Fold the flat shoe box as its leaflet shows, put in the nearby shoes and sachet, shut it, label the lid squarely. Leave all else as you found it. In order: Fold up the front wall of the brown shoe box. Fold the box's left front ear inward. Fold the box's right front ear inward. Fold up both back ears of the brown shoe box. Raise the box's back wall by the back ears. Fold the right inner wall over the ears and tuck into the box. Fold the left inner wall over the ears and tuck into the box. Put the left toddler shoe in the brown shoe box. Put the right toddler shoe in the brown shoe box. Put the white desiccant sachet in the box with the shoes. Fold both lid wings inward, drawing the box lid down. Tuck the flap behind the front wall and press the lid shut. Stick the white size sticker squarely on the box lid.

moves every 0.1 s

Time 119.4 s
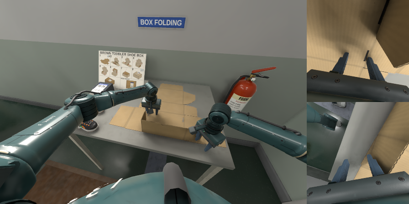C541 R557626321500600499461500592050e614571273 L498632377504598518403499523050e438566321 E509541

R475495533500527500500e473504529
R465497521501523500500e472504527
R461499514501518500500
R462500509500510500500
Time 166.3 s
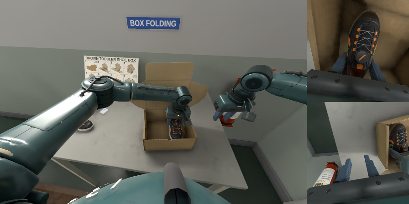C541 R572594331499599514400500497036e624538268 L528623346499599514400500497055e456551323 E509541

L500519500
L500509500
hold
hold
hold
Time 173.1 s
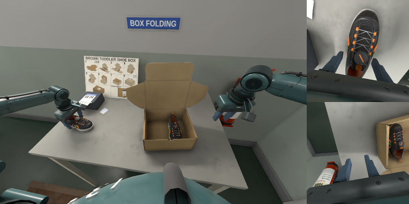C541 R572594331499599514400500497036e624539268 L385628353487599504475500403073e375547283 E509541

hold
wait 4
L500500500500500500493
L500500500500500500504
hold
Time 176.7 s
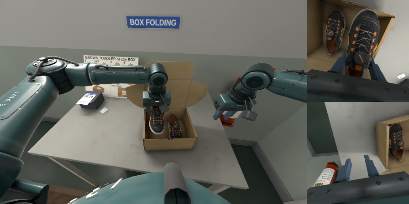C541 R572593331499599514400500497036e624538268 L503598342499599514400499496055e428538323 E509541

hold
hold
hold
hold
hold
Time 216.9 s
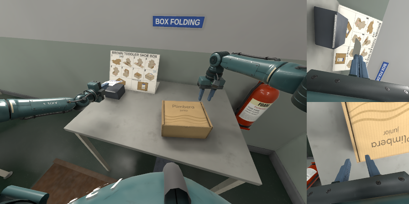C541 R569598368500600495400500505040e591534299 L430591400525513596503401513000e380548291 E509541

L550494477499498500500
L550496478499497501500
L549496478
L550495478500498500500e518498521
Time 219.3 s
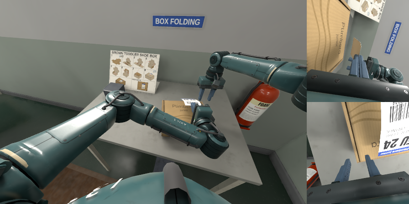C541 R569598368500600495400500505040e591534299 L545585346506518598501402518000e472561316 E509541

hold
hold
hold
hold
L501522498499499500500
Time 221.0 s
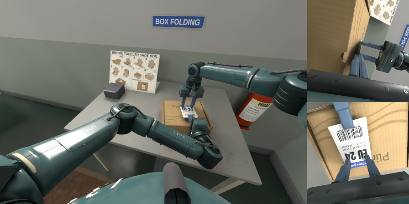C541 R546608363500600495400500505040e584538303 L545603343505524597501403524000e473571312 E509541

hold
hold
L500499500500500500515
L500498500
L500497500
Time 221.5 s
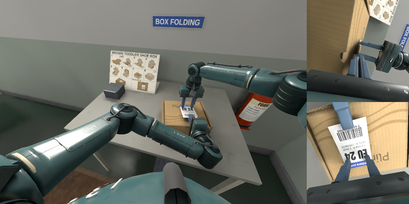C541 R546608363500600495400500505040e584538303 L545602343505524597501403524009e473571313 E509541

L500497498
L500497491
L499498484e503497500
L493498474
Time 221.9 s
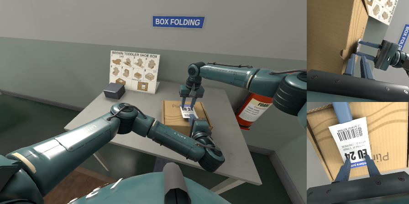C541 R546607363500600495400500505040e584538303 L545601340505524597501403524015e474570313 E509541

L484497470
R500502500 L469499481e474519502
R500498498 L455500499e451534501
R500494491 L447500508e440532501
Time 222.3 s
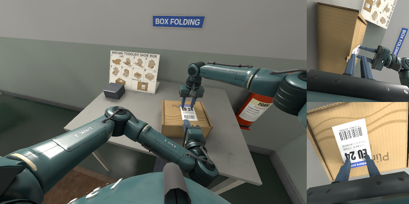C541 R546607363500600495400500505040e584537302 L533600332505525597501403525015e464577313 E509541

R499492483 L445499508e442517503
R499497478 L447499507
R499506479 L447500508
R500510488 L446499508
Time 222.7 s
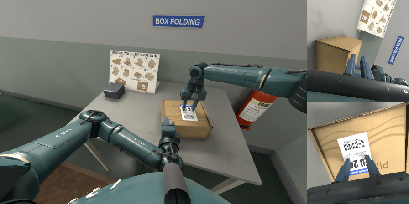C541 R545606355500600495400500505040e590535299 L511600335505525597501403525015e441580314 E509541

R500510496 L450499507e449487500
R500507499 L469500504
R500506499
R500502498 L500501501
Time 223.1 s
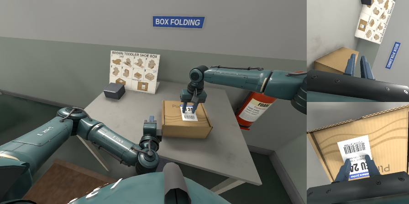C541 R546608354500600496400500505040e591536299 L497600337505525597501403525015e427577314 E509541

R500498496
R499494489e506493496
R499491483e510488493
R499497479
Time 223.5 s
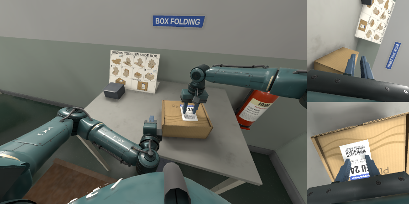C541 R545606350500600495400500505040e594533297 L498600337505525597501403525015e427577314 E509541

R498506480
R499511487
R500511495
R501507500
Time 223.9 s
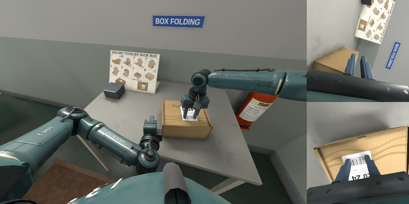C541 R545608344500600495400500505040e597533296 L498599337505525597501403525015e427577314 E509541

hold
hold
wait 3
L500501502
hold
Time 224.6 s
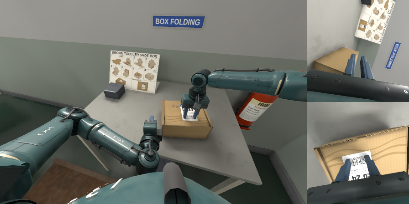C541 R545608345500600496400500505040e597533296 L498600337505524597501403524015e427577314 E509541

hold
hold
R501496500499500500530 L500500501500500500540
R503485500 L500500501500500500540
R513469500 L500500500500500500540
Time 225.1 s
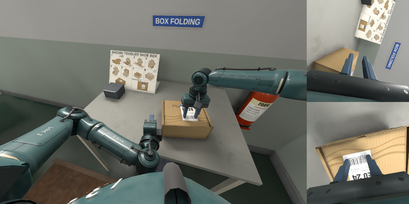C541 R545606344500600495400501505049e597532295 L497600337505525597501403525029e426577314 E509541

R526461498 L500500499500501500540
R537467498e523484480
R541481498e522489480
R542490498
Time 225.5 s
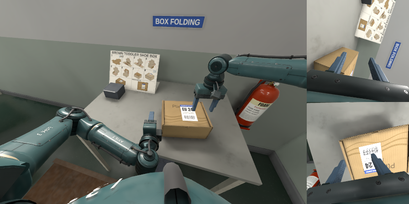C541 R559593344500600495400500505070e605527288 L497600337506525597501403524065e426577314 E509541

R543491497
R543491497
R542491497
R542491498
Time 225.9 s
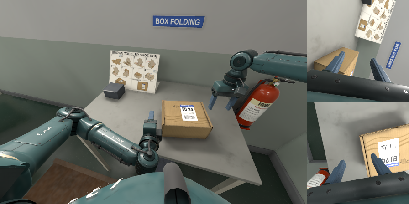C541 R576589342500600495400500505070e614527280 L497600337506525597501403525069e426577314 E509541

R540491498e513498483
R525495499
R509498499
R500500500
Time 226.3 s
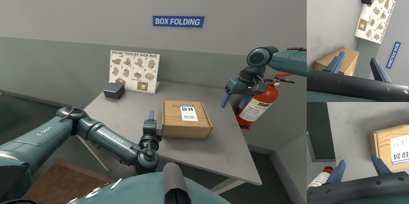C541 R587587342500600495400500505070e617526276 L497600337506525597501403525069e426577314 E509541

hold
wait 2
L500500499
hold
hold
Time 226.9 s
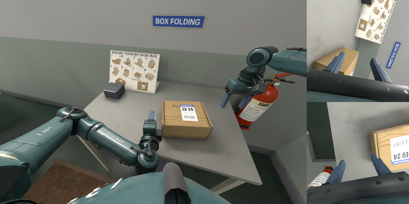C541 R587587342500600495400501505070e617526276 L497600337506525597501403525069e426577314 E509541

hold
hold
hold
hold
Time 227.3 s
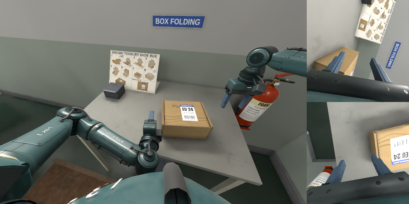C541 R587587342500600495400501505070e617526276 L497600337506525597501403525069e426577314 E509541

hold
hold
hold
hold
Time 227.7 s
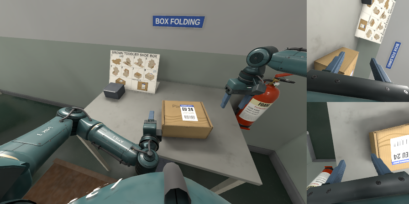C541 R587587342500600495400501505070e617526276 L497600337506525597501403525069e426577314 E509541

done
